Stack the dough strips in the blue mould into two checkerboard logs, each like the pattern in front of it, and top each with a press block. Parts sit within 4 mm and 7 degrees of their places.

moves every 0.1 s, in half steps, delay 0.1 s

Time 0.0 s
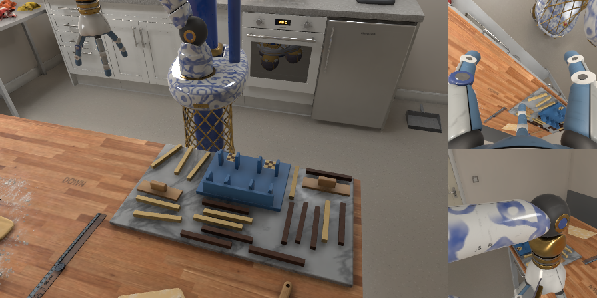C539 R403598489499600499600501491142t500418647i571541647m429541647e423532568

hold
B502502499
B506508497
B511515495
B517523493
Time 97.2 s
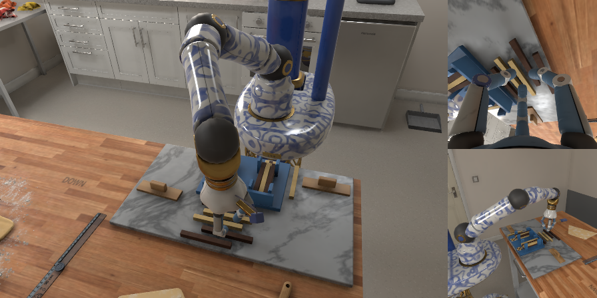C539 R497639365504599515402507479026t500479647i518511646m481511646e487562436

hold
R498516500
R500530500
R500530500
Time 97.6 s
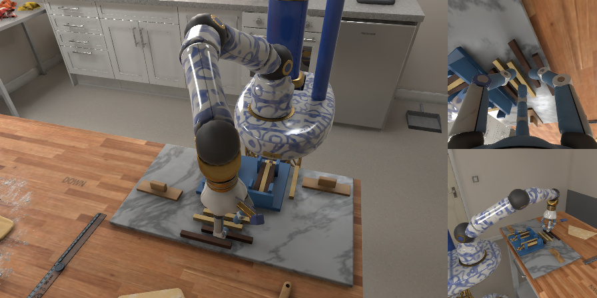C539 R497641365504599515402507479026t500479647i518511646m481511646e487563436

R500522500e489518499
R500512502e487518499
R500508502500498500500e490512501
R501502504e494504501
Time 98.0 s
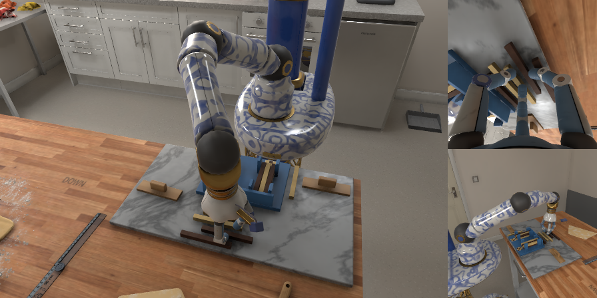C539 R497645366504599515403507479026t500479647i518511646m481511646e485566436

R501500506
R502500508
R502498508
R499482504498500500500
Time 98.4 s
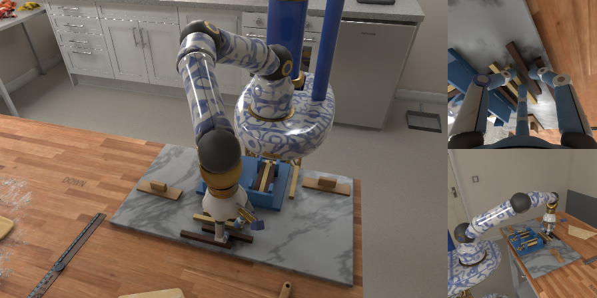C539 R497645367504599515403507478026t500479647i518511646m481511646e484566437

R491468498496500501500t500498499i502501500m499501500
R472468488488500503500t500498499
R452480481483502504500t500498500
R445490479483500504500
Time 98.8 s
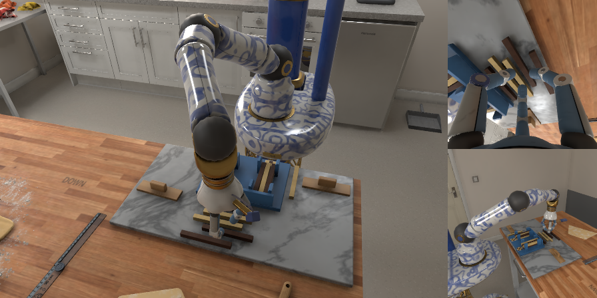C539 R493640365502600509403504478029t500478646i520511646m481511646e483563439

R452496481485500506500
R470500489491500504500
hold
hold
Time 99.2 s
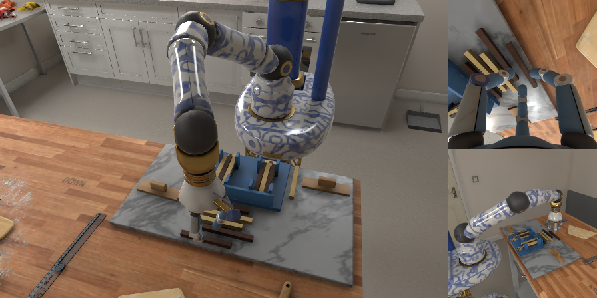C539 R485639362499600500402499478030t500477647i520512646m480512646e481563442

hold
Rt500501500
Rt500502499i498499499m502498499
R500498502498502500500t500502500i499499500m501499500
Rt500502500i499499500m502499500
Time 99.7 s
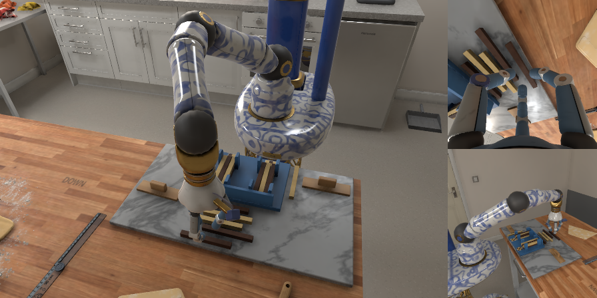C539 R485639362499600500402499478028t500478646i519511646m481511646e481563442

R500498500500500500500t500501500i499499500m502499500
Rt500501500i499500500m501500500
Rt500502499i498499499m502499499
R500502502t500500501i500500501m500500501
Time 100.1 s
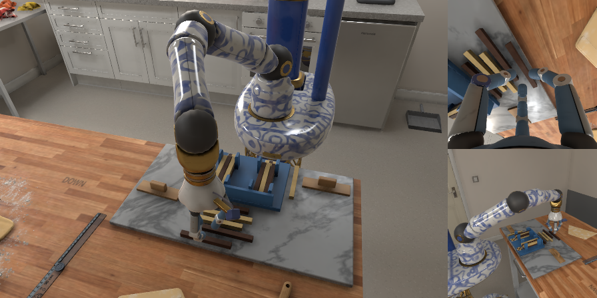C539 R485639362499600499402499479025t500480646i518511646m483510646e481563443

R500516502t500501500i499499500m502499500
R500528500i499499500
R500528500502500500500t500499500i499500500m499500500
R500524500t500499500
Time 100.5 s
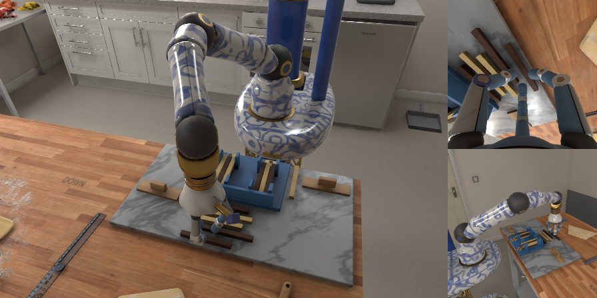C539 R485643362499600500402499479022t500481646i517510646m484509646e480564442

R500518500
R500516500t500503500i499499500m502499500
R502512501t500505500i497498500m504498500
R502508500m504498500
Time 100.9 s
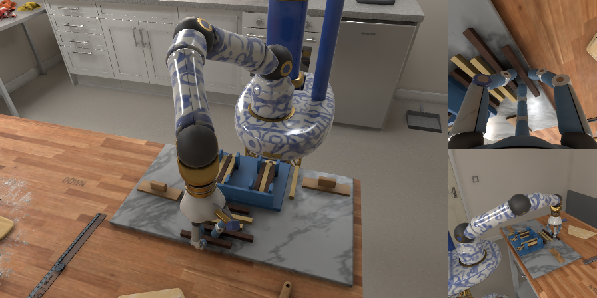C539 R485647362499600500402499479022t500481646i517510646m483509646e480566441

Rt500503500i497498500
Rt500501499i498499499m502499499
R498500500
Rt500502499i497498499m503499499
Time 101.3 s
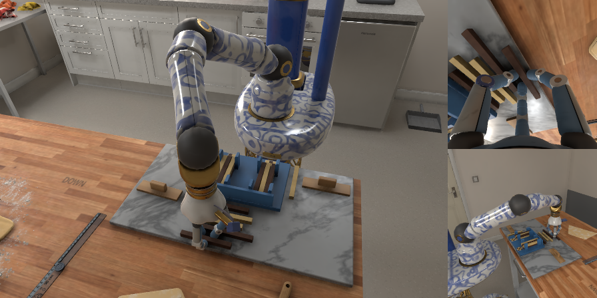C539 R485648362499600500402499479017t500484646i515509646m486508646e479566441

hold
hold
R500478500
R500456502500494500500
R501436514500476500500
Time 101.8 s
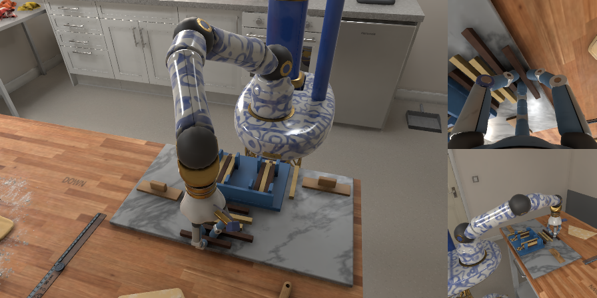C539 R485646362499600500402499479015t500485646i515508647m487507646e480566441

R503430528500458498500
R505440546500444498500i497498498
R507456560500436498500
R508474572500434498500
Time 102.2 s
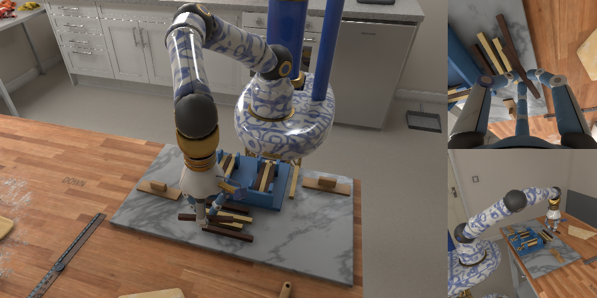C539 R485633368500600499412499453015t500485646i515508646m487507646e479559449

R507488577499434496500
R507496579499434496500
R507500579500432498500
R509502578500432498500
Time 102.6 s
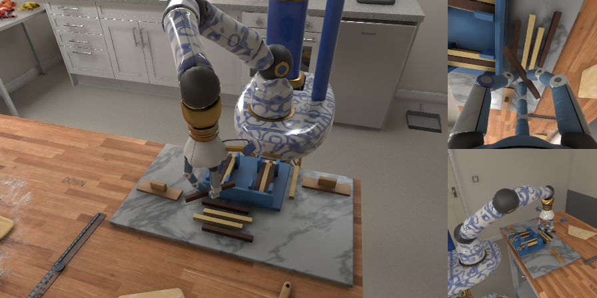C539 R487629383501600498445499417015t500485646i515508646m487507646e473554464

R509502578499434496500
R510504580499434496500
R509506576498434499500e474520570
R508508566498444499500m502501500e476524562
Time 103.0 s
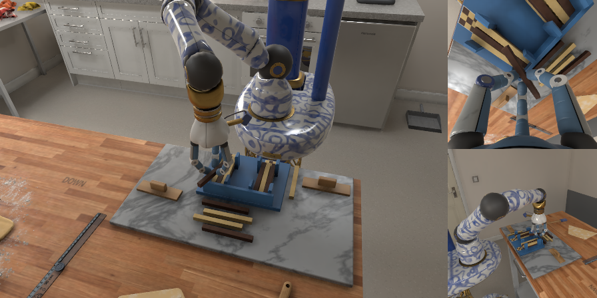C539 R489629400503600497491498400015t500485646i515508646m487507646e469554480

R505510554500460498500
R504506532501478498500
Ri498499499m502499499
hold
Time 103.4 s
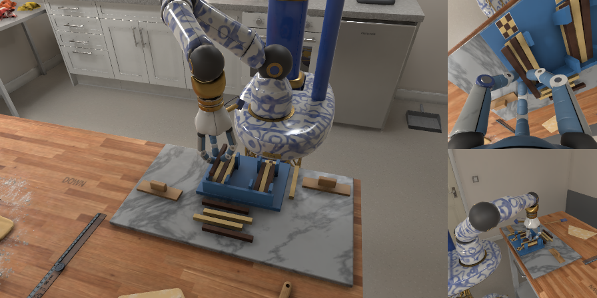C539 R490631411504600497522496403015t500485646i515508646m487507646e465558491

hold
R500508500498502500500
R500518500499504502500
R500528502
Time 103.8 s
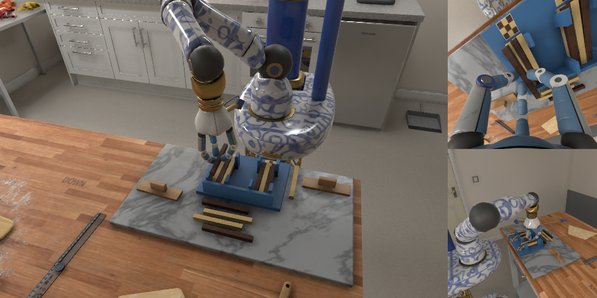C539 R490632411504600497522496403015t500485646i515508646m488507646e465558491

R499532502
R498526500
R498516500498500500500
Ri499500500m501500500
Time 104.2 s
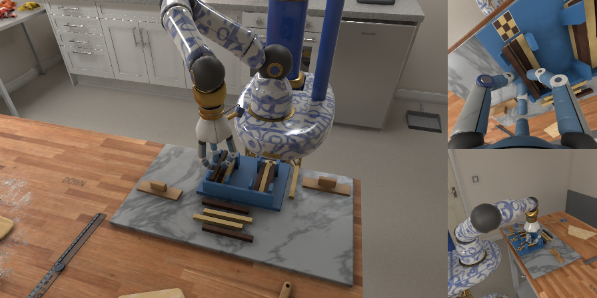C539 R490638411503600497521496402015t500485646i515508646m488507646e465559490

Rt500499500i501500500m499500500
R498500500t500498500i501501500m498501500
Rt500497500i502501500
R498498500t500497500i502501500m497502500
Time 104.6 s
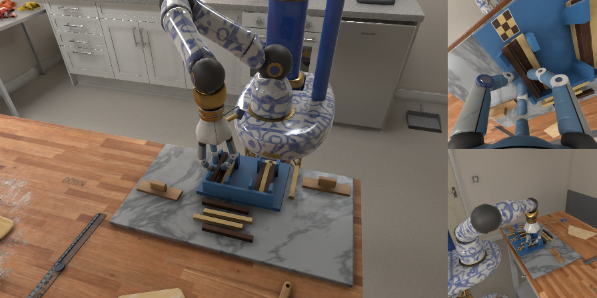C539 R490639411503600496521496402016t500484646i516509646m487507646e464559490

Rt500497500i503502500m497502500
hold
Rt500498500i501501500m497502500
R500496500i499500500
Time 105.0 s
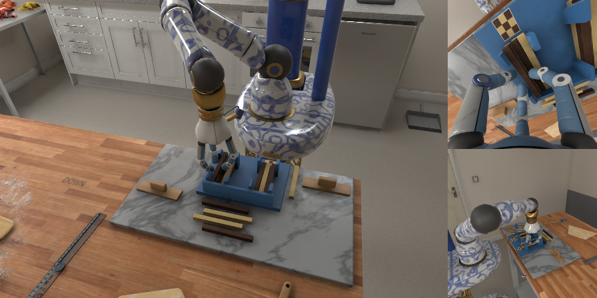C539 R489638411503600496521496402024t500481646i519511646m484509646e464559490

R500478498t500498501
R502462491t500500501i499499500m500501501e504492499
R504462468500506500500t500501500i498499499m502499500e505492472
R508474440502514500500t500501500i499499500m501500500e510490442
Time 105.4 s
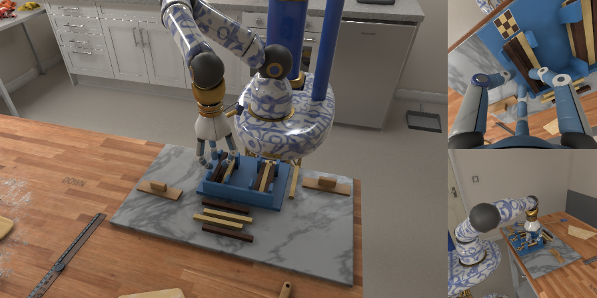C539 R490633410503600496520495402026t500479647i518511646m482510647e465558489

R510488411502524501500e516492409
R514498391503532503500e522500389
R516504383503536503500e530508381
R516508383501536504500e535516386
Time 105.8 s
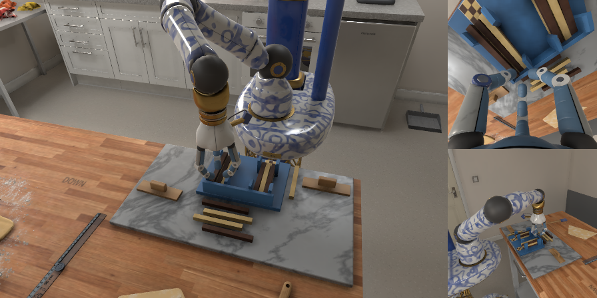C539 R492631394502600498505498400024t500480647i517510646m483510646e468557473

R514516385501536504500
R514524393501536504500
R511534419499528502500
R506540449499518502500
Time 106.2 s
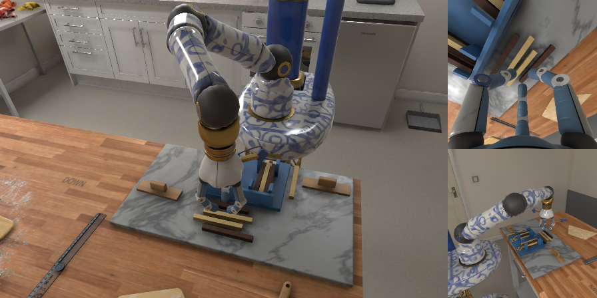C539 R495634370500600501478501402024t500480647i517510646m483510646e476562448

R502526477499510502500
hold
R500502500
hold
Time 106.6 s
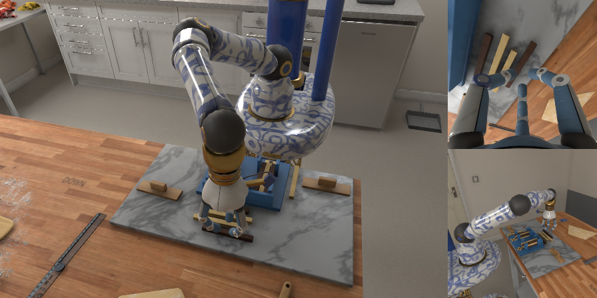C539 R496639363499600501470500405024t500480647i517510646m483510646e479566442

hold
hold
R499514502
R498528500
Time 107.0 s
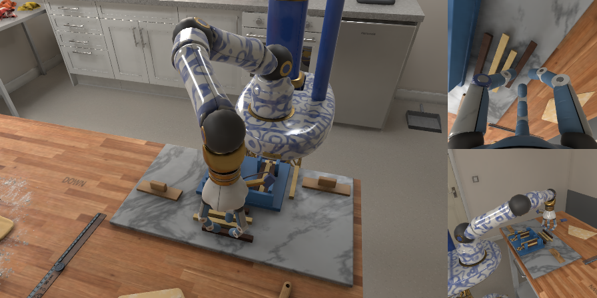C539 R496640363499600500470500405024t500480647i517510646m483510646e479566442

R500528500
R500520500498500499500
R500512502
R500508500
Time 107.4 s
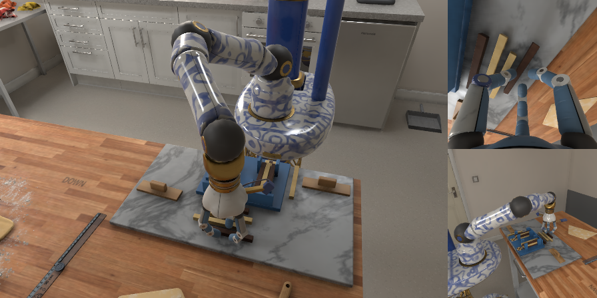C539 R496645363499600500470499405024t500480647i517510646m483510646e478568441

R499504496
R499500494
R499500494
R498500492
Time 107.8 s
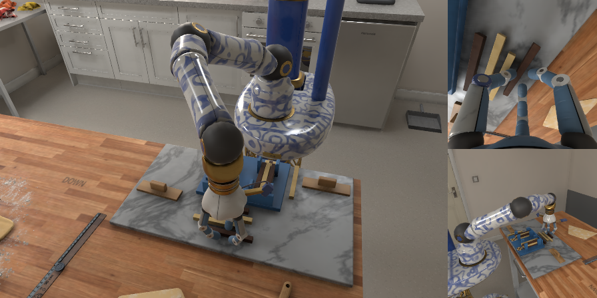C539 R496646362500600499470499405024t500480647i517510646m483510646e478569441

R498500492
R498496492
R499484496
R500472500t500497500i502502500m497501500
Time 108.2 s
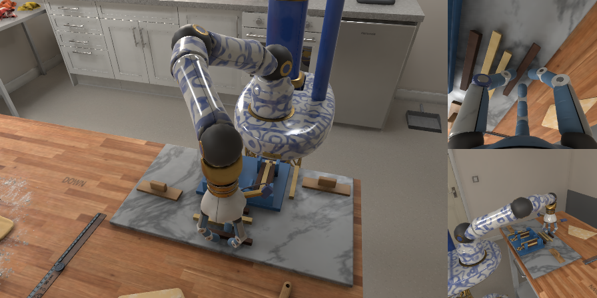C539 R495646361500600499470499405024t500480647i517510646m483510646e478570440

R501468504
R501470504t500498500i502501500
R500482502
hold
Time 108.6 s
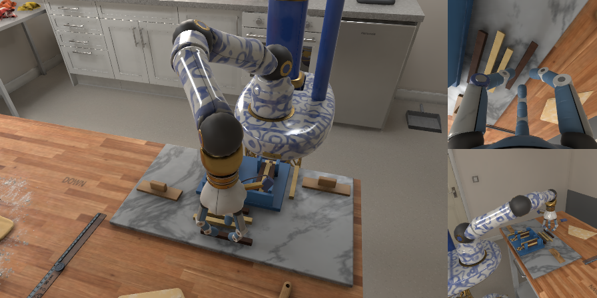C539 R495640361500600499470499405029t500477647i519511646m480511646e479567441

hold
R500516500502500501500
R500530500
R500536498
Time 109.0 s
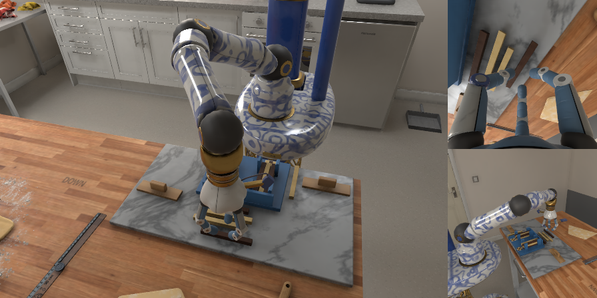C539 R495641361499600500470500405029t500477647i519511646m480511646e479568440

R500532500t500503500i498499500m502499500
R500522500t500505500i496498500m504498500
R500512500t500505500
Rt500505500i496498500m504498500
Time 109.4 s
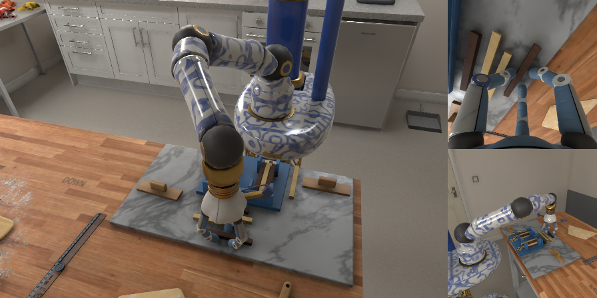C539 R495647361499600500470500405024t500481647i517510647m482510646e478570439

Rt500504500i496498500m504498500
R500500500t500502499i498499499m502499499
hold
R500496500
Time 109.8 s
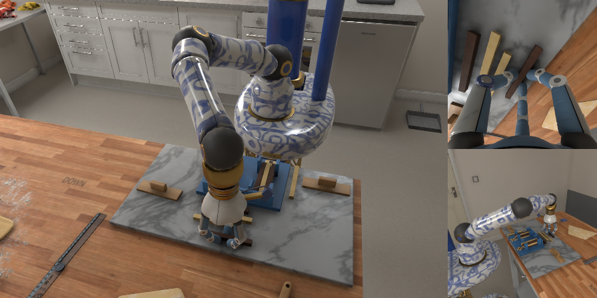C539 R495647361499600500470500405018t500483647i514509647m485509647e478570439

R500474500500498500500t500503499i498498499m502498499
R499448504500492500500
R501432520500470500500
R503426538500446502500t500503499
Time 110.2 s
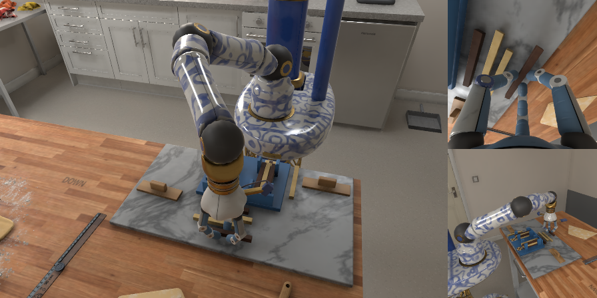C539 R495642361499600500472500404016t500484646i513508646m486509646e479568440

R504442559502432501500
R506462573502428501500
R506482583502426501500
R507494587504424501500e465494567
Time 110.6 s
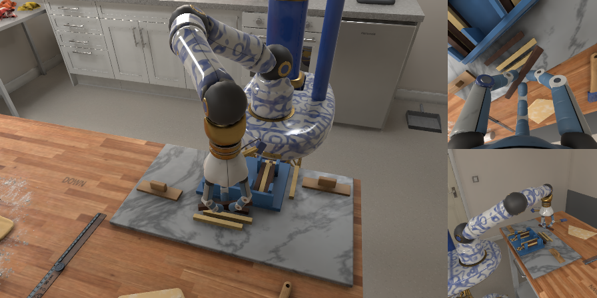C539 R496629375497600499524500403015t500484646i513508646m486509646e474560455

R507500587504424501500e465502567
R507502587504424501500e467506566
R508502589504424501500
R509504586506426500500
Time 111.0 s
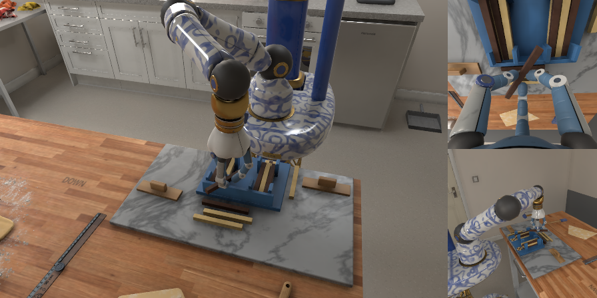C539 R498629391495600499567502426015t500484646i513508646m486509646e469560466

R507508577506438500500
R505512563504452501500
R503508536504472499500e485516524
hold
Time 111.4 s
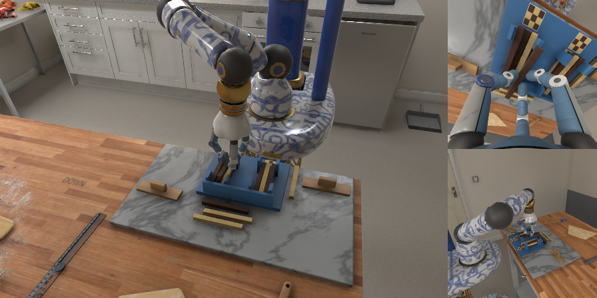C539 R499630407494600499593505463015t500484646i513508646m486509646e464561479

hold
hold
R499508502500500500500
R499518502500498500500
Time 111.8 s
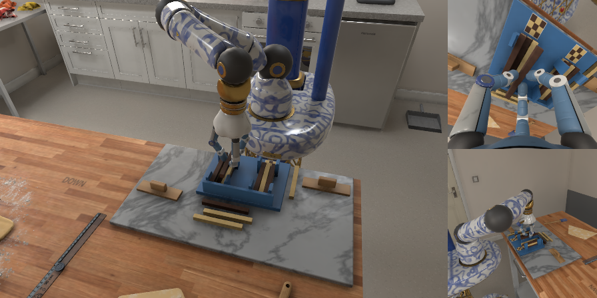C539 R499631408495600501594505468015t500484646i513508646m486509646e463563479

R500522502
R502522500
R500518500
R500512500t500502499i500499500m500499500
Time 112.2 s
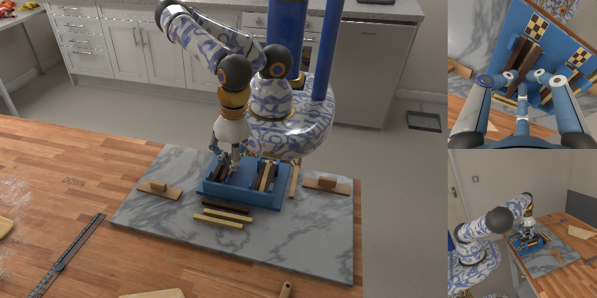C539 R499635409494600501595505468015t500484646i513508646m486508646e462564479

Rt500501500
Rt500499500i501500500m499500500
R502498500t500499500i501501500m499501500
R502496500t500498500i502501500m498501500
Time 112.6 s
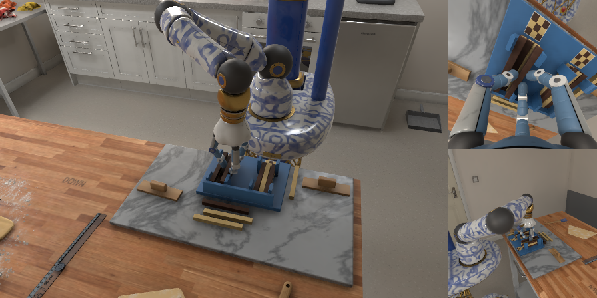C539 R499637409494600501595505468016t500483647i513508646m486509646e462565479

Ri502501500m498501500
Rm499500500
Rt500499499
Ri502501501m499500501
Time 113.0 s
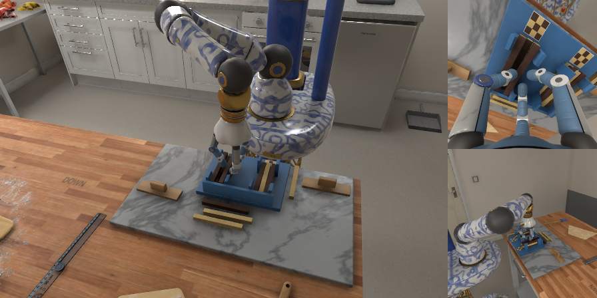C539 R499636409494600500595505468021t500481646i515509646m484509646e462564479

Rt500499500
R500502500m499501501
Ri501500500
R501502498i501500500m499500500
R501502498m499500500
R502502500
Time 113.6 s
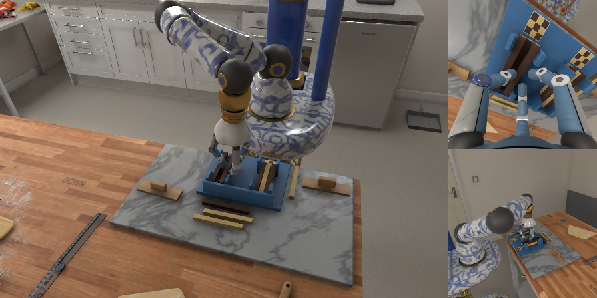C539 R499637408494600501595505468023t500480647i517510646m483510647e462565478

hold
R502500500t500499500
R504500499
hold
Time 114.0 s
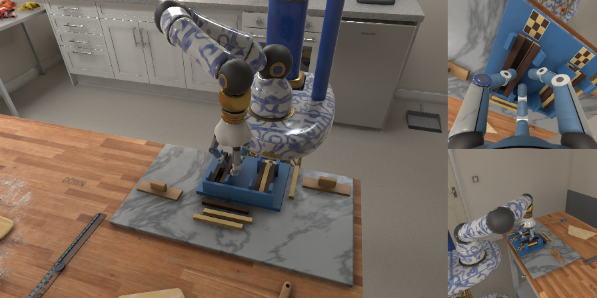C539 R500637408494600501595505468024t500480647i517510647m483510647e462565478

hold
Rt500501500
hold
R500498500
R500484498
R499468490500498500500e503496497
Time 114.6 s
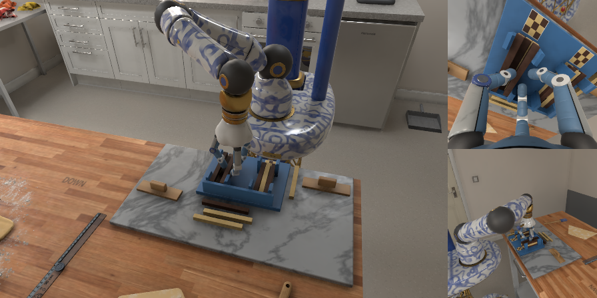C539 R500637408494600500595505468024t500479647i517510647m482510647e462564478

R492464469500490500500
R486470446501480498500
R480482422501472498500
R477492409500466498500
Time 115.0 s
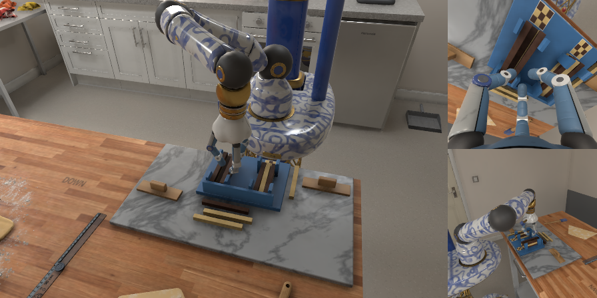C539 R499630402495600501597505476024t500480647i517510647m482510647e463564474

R476500403500462498500e508536426
R474508405499460496500
R476522413497462497500
R481534424498466499500e520516448
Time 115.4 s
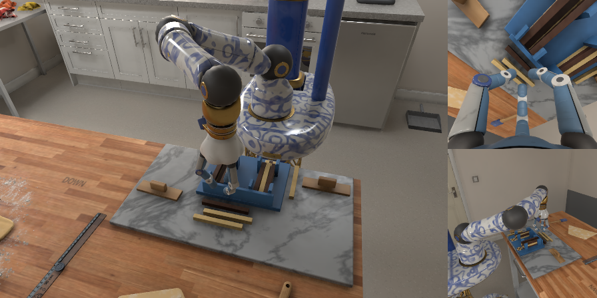C539 R493630382498600501600502502024t500480647i517510647m482510647e466571458

R487540448496474501500e516508465
R493540473496482501500
R498526492
R500510498
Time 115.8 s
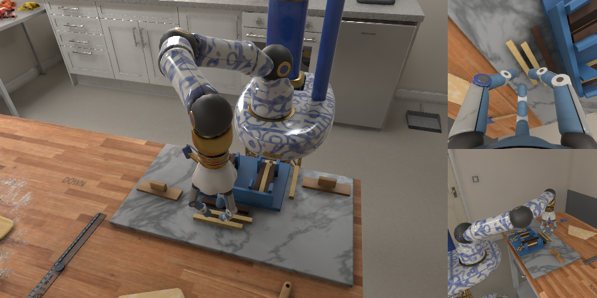C539 R491638371499600500598501522024t500480647i517510647m482510647e468575449

R500502500
hold
R498502500
R498514500e500496502
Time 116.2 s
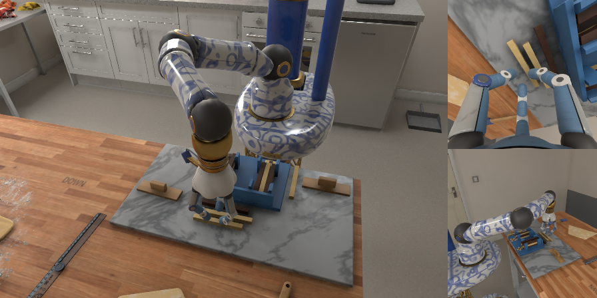C539 R490639371499600499597501523024t500480647i517510647m482510647e468576449

R499528502e504488501
R499528502
R500520500
R500512500501502498500
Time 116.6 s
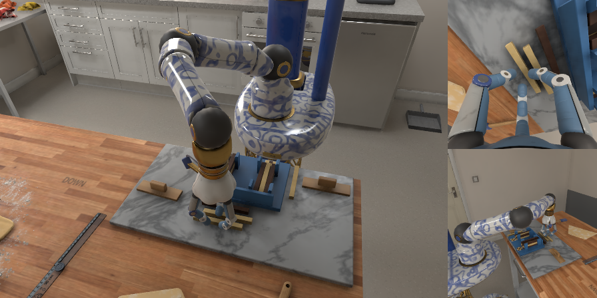C539 R490644371499600499597501523024t500480647i517510647m482510647e469575450

R500506500
R500502498500500500500
R499500494
R498500492
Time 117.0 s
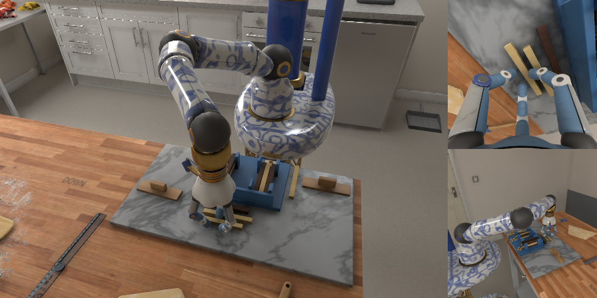C539 R490646371499600500597501522024t500480647i517510647m482510647e468576449

R498500492
R498500492
R498498492500502500500
R499488496500516500500
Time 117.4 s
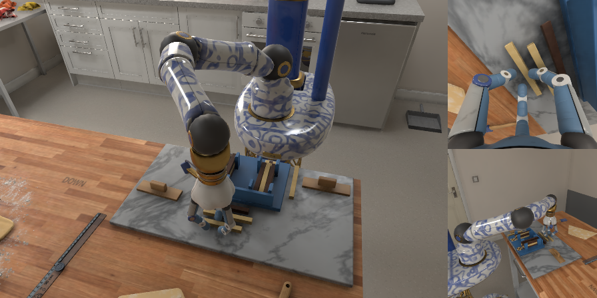C539 R490646369499600500597501522024t500480647i518510647m482510647e469576448

R500480498500534500500t500497500i502501500m498501500
R500484500500558500500
R500490500500574500500t500498500m498501500
R499494502500576500500
